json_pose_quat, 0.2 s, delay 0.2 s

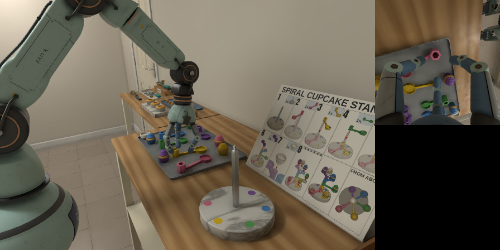R 457 14 971, -17 -4 -98, -70 71 9, 56, tips 0 -36 146, 31 18 147, -31 18 147. Base. Camera 140 -759 1344, 39 86 -33, 90 -44 -8
{"arm": {"position": [0.457, 0.014, 0.971], "rotation": [0.088, 0.382, -0.920, -0.013], "gripper": 0.056, "thumb": [0.000, -0.036, 0.146], "index": [0.031, 0.018, 0.147], "middle": [-0.031, 0.018, 0.147]}, "base": [0.000, 0.000, 0.000]}

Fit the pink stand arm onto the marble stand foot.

{"arm": {"position": [0.463, 0.013, 0.968], "rotation": [0.086, 0.382, -0.920, -0.012], "index": [0.031, 0.017, 0.146], "middle": [-0.031, 0.017, 0.146]}}
